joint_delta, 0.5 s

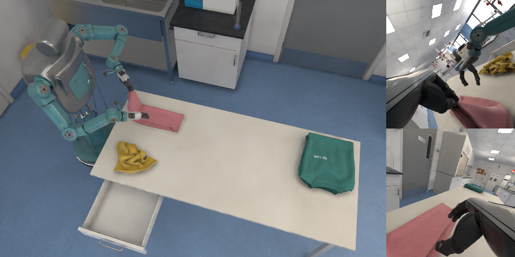R joints 33 19 -31 97 35 -57 31, 556 -64 933, 8 48 -87, 97 17 18, 61, tips 15 9 124, 21 84 125, 4 85 126. L joints 50 50 -73 137 -2 -56 65, 436 70 1007, 45 -28 -85, -72 44 -53, 0, tips 12 -40 124, 21 -45 124, 6 -52 126. Torso joints 348. Base. Camera 1277 -1056 2678, -18 49 -85, 95 30 -3

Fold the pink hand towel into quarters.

R659386372255408503476501t500501500i500500500m500500500 L498500500499498502501500t508466482i497520489m499513493 T501 B500500500
